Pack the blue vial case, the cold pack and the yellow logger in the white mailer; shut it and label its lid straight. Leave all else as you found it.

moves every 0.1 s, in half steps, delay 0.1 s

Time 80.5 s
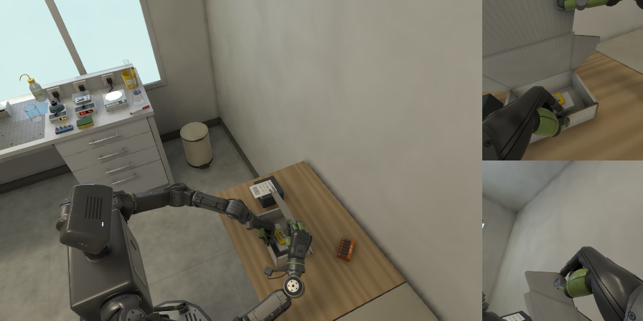C545 R528742410487527595540414530000t517538624i517551626m507543572r490540564l479540558e466771320 L512786416515590460406500465000t515459624i517447625m507455563r490457556l478459551e414757461

R483514494513500464500t501534482i507465479m500500497r500500497l500500498
R490514498510500468500i508464479m500500497r500500497l500500498
R496514501508500475500m500500497r500500497l501501498
R500510502503500486500
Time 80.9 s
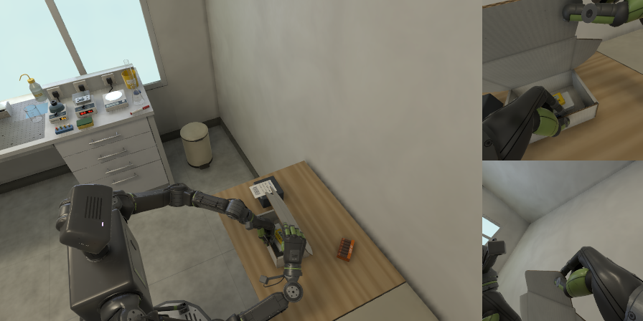C545 R525744409493520598517404521000t519541624i516553626m507543568r490540561l479540555e462774325 L512786416515590460406500465000t515459624i517447625m507455563r490457556l478459551e414757461

Rt498531483i508462477m500500497r500501497l500501498
hold
hold
R500510502501500494500m500501498r499501499l500501498
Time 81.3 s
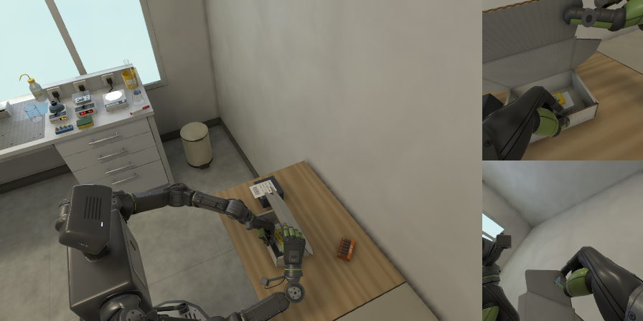C545 R525745409494518598512402518000t520541624i516553626m507543565r490541557l479541553e463773326 L512786416515590460406500465000t515459624i517447625m507455563r490457556l478459551e414757461

R500516502503502488500
R500520502503502486500
R501522502503500486500t496530484m500501499r500502499
R505524503503500486500
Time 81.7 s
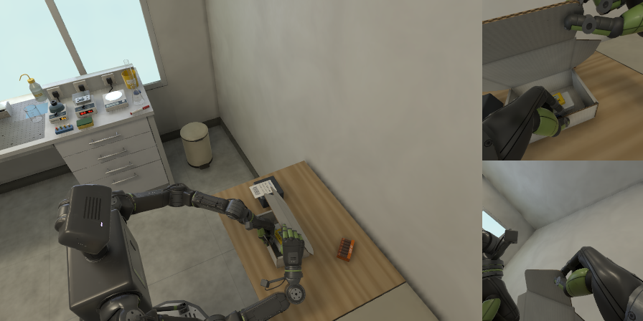C545 R524747408495515599504401515000t520542623i516553626m507544563r490541556l478542551e462773328 L512786416515590460406500465000t515459624i517447625m507455563r490457556l478459551e414757461

R507526506501502488500
R505524505
Rt494527485
hold
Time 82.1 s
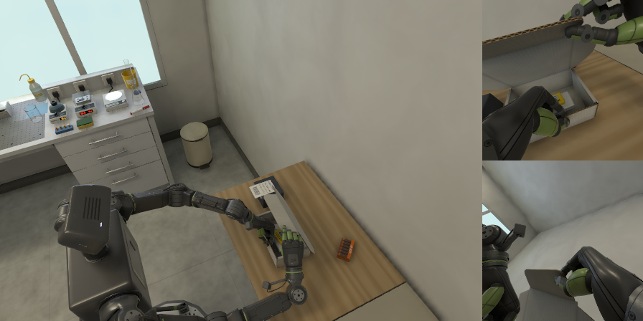C545 R525750409496513599497401512000t519543623i516554626m507545563r490543556l478542551e463771330 L512786416515590460406500465000t515459624i517447625m507455563r490457556l478459551e414757460

R503508503
hold
hold
hold
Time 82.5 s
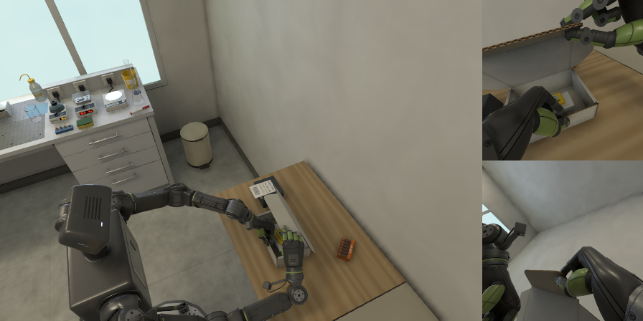C545 R525750409496513599497401513000t518543623i516554626m507545563r490543556l478542551e464771330 L512786416515590460406500465000t515459624i517448625m507455563r490457556l478459551e414757461

R503510503499500496500t495528485i508461476
R505516505500502494500
R509520506500502492500
R509522506500500492500
